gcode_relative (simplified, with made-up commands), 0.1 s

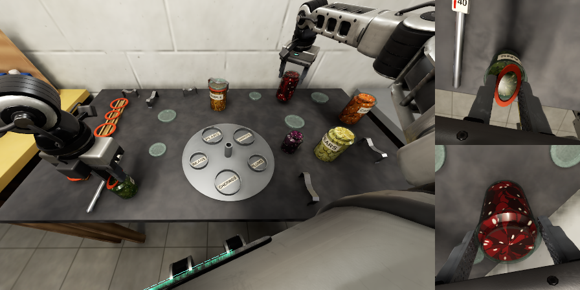R 566 -513 117, 10 -19 -98, 87 49 0, 73. L 354 155 92, 0 0 -100, -38 -93 0, 28. Base. Head -20 52. Camera 111 -26 423, 58 -21 -78, -34 -94 0

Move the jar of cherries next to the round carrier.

T1 G91 G1 X-2.7 Y7.7 Z0.0 A0.0 B0.0 C-3.9 S62.9
T2 G91 G1 X0.4 Y-0.1 Z-0.1 A0.0 B0.0 C0.0 S67.9
